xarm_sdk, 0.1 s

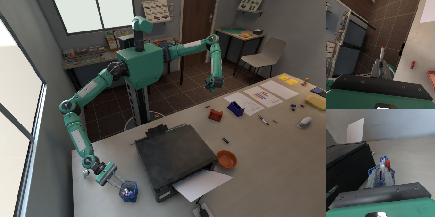R 729 -565 123, 89 38 -25, 38 -92 -7, 22. L 483 366 212, -64 42 -65, 71 0 -70, 8. Base. Camera 1121 -571 927, -60 44 -67, 61 80 -2
right.set_servo_cartesian([728.6, -565.4, 123.2, -165.0, -74.8, 7.9])
right.set_gripper_position(171)
left.set_servo_cartesian([483.3, 366.1, 212.4, -132.7, -17.4, 72.3])
left.set_gripper_position(64)
base.move(0.0, 0.0, 0.0)

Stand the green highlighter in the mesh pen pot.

right.set_servo_cartesian([700.2, -575.9, 156.3, -176.2, -74.5, 19.8])
left.set_servo_cartesian([482.4, 365.9, 213.0, -132.8, -17.4, 72.3])
left.set_gripper_position(63)
